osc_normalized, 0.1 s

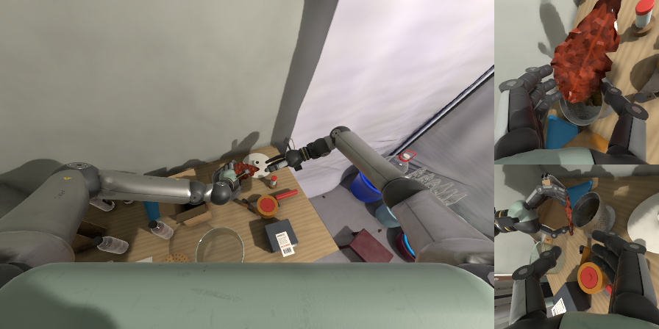R 551 -102 227, -9 87 -49, 73 -28 -63, 48, tips 0 -34 145, 23 32 147, 0 32 147, -23 32 147. L 539 56 194, 74 -15 -65, -63 -48 -61, 70, tips 0 48 145, 23 -44 147, 0 -40 147, -23 -30 147. Base. Head 0 54. Camera 128 0 849, 58 0 -82, 0 -100 0

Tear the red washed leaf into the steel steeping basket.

[0.001, -0.003, -0.001, 0.000, 0.000, 0.000, 0.24, 0.000, 0.000, 0.000, 0.000, 0.000, 0.000, 0.000, 0.000, 0.000, 0.000, 0.000, 0.000, 0.004, -0.032, -0.032, -0.009, -0.027, -0.001, 0.12, 0.000, 0.000, 0.000, 0.000, 0.000, 0.000, 0.000, 0.000, 0.000, 0.000, 0.000, 0.000, 0.000, 0.000, 0.000, 0.000, 0.000]
